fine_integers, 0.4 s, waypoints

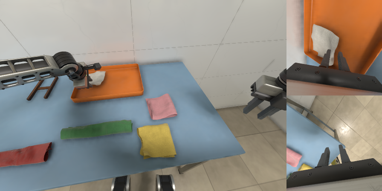R 318 -370 130, 0 0 -100, -52 -85 0, 30. L 554 284 48, 48 8 -87, -86 -14 -49, 24. Base. Head 0 49. Camera 118 0 443, 66 0 -75, 0 -100 0
31825,-36952,13049,30207,-8508,-8,3030,55445,28353,4758,-20702,17606,-4618,2403,0,0,0,4,8494

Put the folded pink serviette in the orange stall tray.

31820,-36952,13021,30207,-8508,-14,3030,52763,24850,10528,-23607,16973,-3224,2802,-10,-2,-1,-14,8497
